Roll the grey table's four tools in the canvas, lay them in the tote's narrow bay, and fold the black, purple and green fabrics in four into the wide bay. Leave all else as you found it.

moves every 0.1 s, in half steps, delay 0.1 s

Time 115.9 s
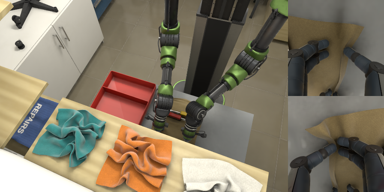C561 R503789358501600501536498593001t500492640i512511643m488511643e518713457 L539789345500600501464501407025t500522645i512480647m488480647e609712415

R503500508t500505499i500494499m500494499 L505502509t500496500i500505500m500505500
R503500508 L505502509t500496500m500503500
Rt500500501i500499501m500499501 Lt500497499i500503499m500503499
Rt500498502i500501501m500501501 Lt500492497i500507497m500507497
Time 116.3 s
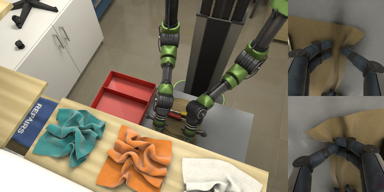C561 R503789359501600501536498593000t500496640i512506643m488506643e518713458 L539789346500600501464501407015t500517645i512485647m488485647e610712416

Rt500496503i500502502m500503502 Lt500487495i500511496m500512496
Rt500496503i500503502 Lt500488495
R502498502m500503502 Lt500492497
Rt500497502i500502501 Lt500499500i500502500m500502500
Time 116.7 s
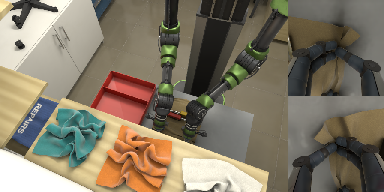C561 R503789359501600501536498593000t500493643i512508645m488508645e518714459 L540789346500600502464502407000t500506641i512494643m488495643e610712416

Ri500502501 Lt500502502i500499501m500499501
R502500502 Lt500503502i500498501m500498501
R501500504t500498501 L502496502t500504503i500498502
Lt500504502i500497501m500497501
Rt500498501 Li500498502m500497502
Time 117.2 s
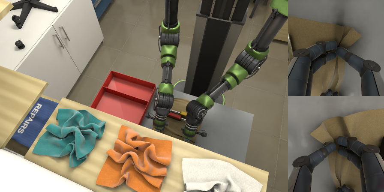C561 R503789359501600501536499593001t500491644i512510646m488509646e518714459 L540789346500600502464502407000t500509643i512493644m488494644e610712416

Rm500501501 Lt500505502i500494502m500492502
Rt500498501
hold
L500500502t500503501i500498500
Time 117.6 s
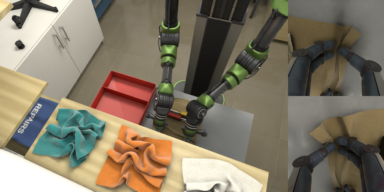C561 R503789359501600501536499593002t500490644i512510646m488510646e518714459 L540788347500600502464502407008t500513645i512488647m488488646e611712416

Lt500501501i500502500m500501500
Lt500496500i500506499m500505500
L502500502i500506500
L501502504t500495500i500505500m500505500
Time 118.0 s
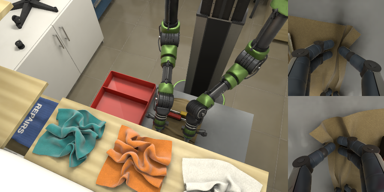C561 R503789359501600501536499593002t500490645i512510646m488510646e518714459 L540788347500600501464501407007t500512645i512489647m488488647e610712416

L503502507t500496500i500505500m500505500
L503502507t500496500i500505500m500505500
L503502507t500496500i500505500m500505500
L503502507t500496501i500505500m500505500
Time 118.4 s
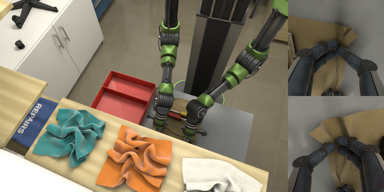C561 R503789359501600501536499593003t500490645i512510646m488510646e518714459 L540789347500600501464501407000t500507645i512495647m488493647e611713416

Lt500495500i500505500m500506500
L503504505t500498499i500503499m500503499
Lt500493497i500507497m500506497
Lt500489495i500510496m500509496
Lt500488495i500510496m500510496
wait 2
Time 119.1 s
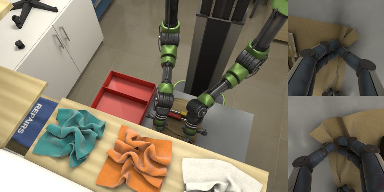C561 R503789359501600501536499593003t500490645i512510646m488510646e518714459 L540788348500600501464501407000t500507646i512497648m488495648e611713417

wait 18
L503500505
L503496507
L503490507
L503482507
L503478508
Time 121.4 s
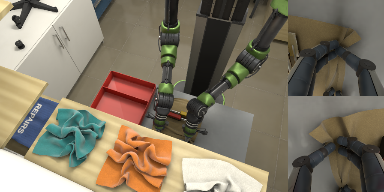C561 R503789359501600501536498593003t500490645i512510646m488510646e518714459 L540787348500600502464502407000t500507646i512497648m488495648e612713417

L503478508
L503478508
L503478507
L503482507
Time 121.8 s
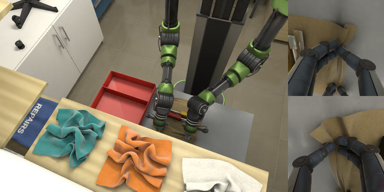C561 R503789359501600501536499593003t500490645i512510646m488510646e518714459 L541784350500600502464502407000t500507646i512497648m488495648e613713419

L503486505
hold
L502496502
hold
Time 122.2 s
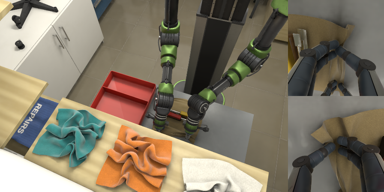C561 R503789359501600501536499593003t500490645i512510646m488510647e518714459 L541781350500600502464502407000t500507646i512497648m488495648e614713419

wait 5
R502496502
R502492502498500502500
R501484504495500503500
R501478504493500503500
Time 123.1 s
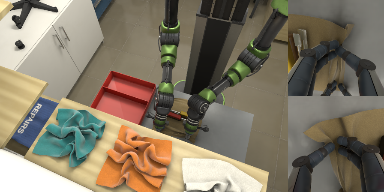C561 R503788360500600501536499593004t500489645i512510646m488510647e518714459 L541781350500600502464502407000t500507646i512497648m488495648e614713419

R501478504
R503484505496500501500
R503492505t500495501i500505501m500505500
R503496505t500487501i500513501m500512500
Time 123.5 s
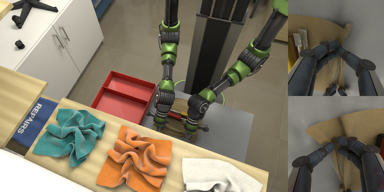C561 R504785360499600498536502593004t500489645i512510646m488510647e519714462 L541781350500600502464502407000t500507646i512497648m488495648e614713419

R503498507t500483500i500517500m500517500
R503498508t500486500i500514500m500514500
R502500510m500509500
R504500511i500504500
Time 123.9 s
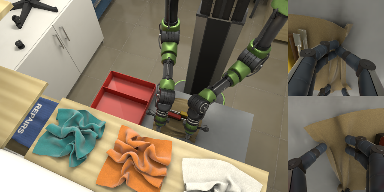C561 R504785361499600497536503593036t500473646i512526647m488526647e519714464 L541781350500600502464502407000t500507646i512497648m488495648e614713419

R504500511
R504498511
R503498508
R503498508
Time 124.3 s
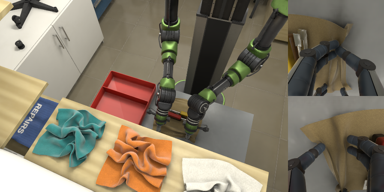C561 R505785363499600498536503593040t500471646i512528647m488528647e519714465 L541781350500600502464502407000t500507646i512497648m488495648e614713419

R503498507
R503500507
R503502505
R501506504
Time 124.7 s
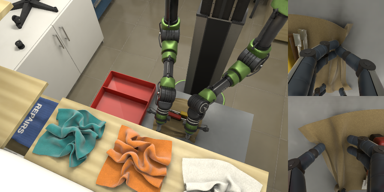C561 R505785364499600497536503593040t500471646i512528647m488528647e519714466 L541781350500600502464502407000t500507646i512497648m488495648e614713419

R502510502
R502512502
R502514500
R500514500
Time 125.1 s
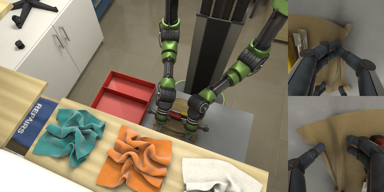C561 R505787364499600498536503593040t500471646i512528647m488528647e519714466 L541781350500600502464502407000t500507646i512497648m488495648e614713419

R500512502
R500508502
hold
hold
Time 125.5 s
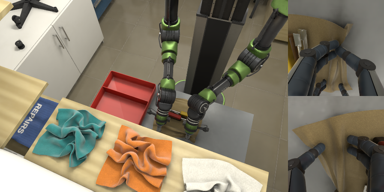C561 R505788364499600498536503593040t500471646i512528646m488528647e519714466 L541781350500600502464502407000t500507646i512497648m488495648e614713419

hold
Rm500501500
Rt500501499
R501502504t500505499i500498500m500497500
R503502507t500508498i500495499m500495499
R503502508t500509498i500493499m500493499
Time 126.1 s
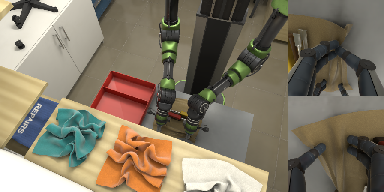C561 R505788364499600498536503593037t500473645i512528646m488527646e519714466 L541781350500600502464502407000t500507646i512497648m488495648e614713419

R503502508t500505499i500495499m500496499
R503500507t500500501i500497501m500497501
R503500507t500499501i500500501m500500501
R503500508t500500501i500500501m500500501
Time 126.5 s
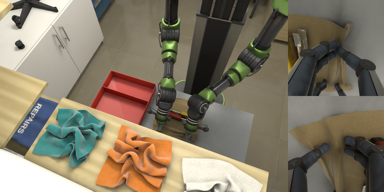C561 R505789365499600498536503593026t500479644i512522646m488522646e519714467 L541781350500600502464502407000t500507646i512497648m488495648e614713419

R505500509t500500501
R505500509t500503500i500498500m500498500
R503500508t500507498i500495499m500495499
R503500508t500508497i500494499m500494499
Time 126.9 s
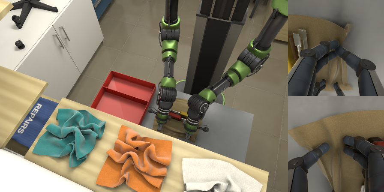C561 R506789366499600498536503593024t500480645i512521646m488521646e519714468 L541781350500600502464502407000t500507646i512497648m488495648e614713419

R503500507t500507498i500495499m500495499
Ri500496499m500496499
Rt500503500i500497500m500497500
Rt500503500i500497500m500497500
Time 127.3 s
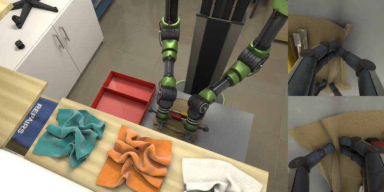C561 R506789367499600498536503593010t500487643i512515645m488515645e519714469 L541781350500600502464502407000t500507646i512497648m488495648e614713419

Ri500497500m500497500
Rt500503500i500497500m500497500
Ri500497500m500497500
Rt500503500i500497500
Rm500498500
Rt500500501i500499500m500499500
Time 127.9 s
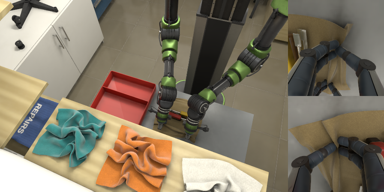C561 R506789367499600498536503593001t500492643i512510645m488510645e519714469 L541781350500600502464502407000t500507646i512497648m488495648e614713419

Rt500498501i500501501m500500501
Rt500498501m500501501
R500494502t500495501i500504501m500504501
R500488502502498500500t500488502i500510501m500510501
R500482502t500483502i500515501m500516501
R500476500502500498500t500484501i500514501m500514501
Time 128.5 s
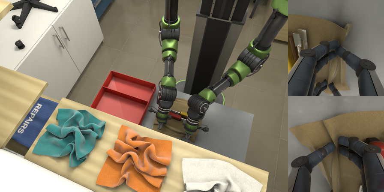C561 R506788367499600498536502593009t500487644i512513646m488513646e519714469 L541781350500600502464502407000t500507646i512497648m488495648e614713419

R500476500502500498500t500490500
R498480500
R497488495502500498500
R493494491
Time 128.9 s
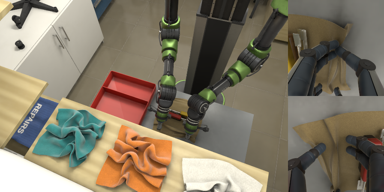C561 R506784367500600499536501593038t500472645i512527647m488527647e519714469 L541781350500600502464502407000t500507646i512497648m488495648e614713419

R488498484
R485498480
R481498475
R481498475
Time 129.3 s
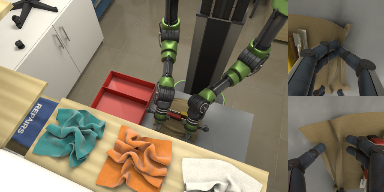C561 R504784364500600500536500593038t500471645i512527647m488527647e519714466 L541781350500600502464502407000t500507646i512497648m488495648e614713419

R483504477
R485508482
R490512486
R495514495
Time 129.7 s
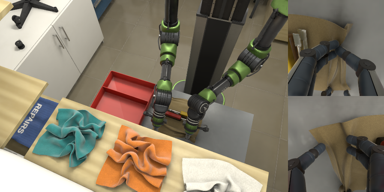C561 R501784360500600500536500593038t500471645i512527647m488527647e518714461 L541781350500600502464502407000t500507646i512497648m488495648e614713419

R500512500
R502508500
R502506500
R502506500
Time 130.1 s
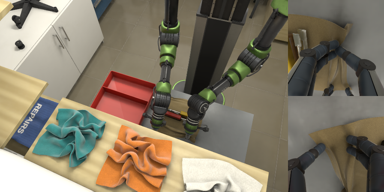C561 R500787359500600500536500593038t500471645i512527647m488527647e518714459 L541781350500600502464502407000t500507646i512497648m488495648e614713419

R502508502
R500508502
R500506502
R500504502
